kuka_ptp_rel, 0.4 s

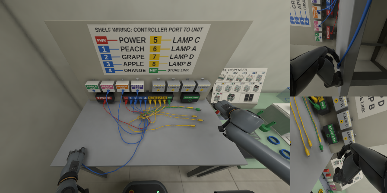R joints -31 66 5 128 7 -48 27, 475 -471 141, 26 -52 -81, 96 21 17, 16, tips 17 24 108, 26 69 109, 6 43 74, -13 40 66. L joints -44 71 -35 124 -65 -67 80, 286 385 6, 33 70 -64, -94 22 -24, 15, tips 14 -25 107, 26 -69 109, 6 -44 75, -13 -40 66. Torso joints 703. Base. Camera 131 -3 621, 72 -2 -70, -3 -100 0

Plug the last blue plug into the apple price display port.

R: GRIP(15.5)
L: PTP_REL {A1 0.02, A2 -0.01, A3 0.00, A4 0.01, A5 0.03, A6 0.00, A7 -0.05}
L: GRIP(8.4)
L: SET_thumb({thumb_x -3.3, thumb_y -5.1, thumb_z -1.4})
L: SET_index({index_x 0.0, index_y 5.7, index_z 0.0})
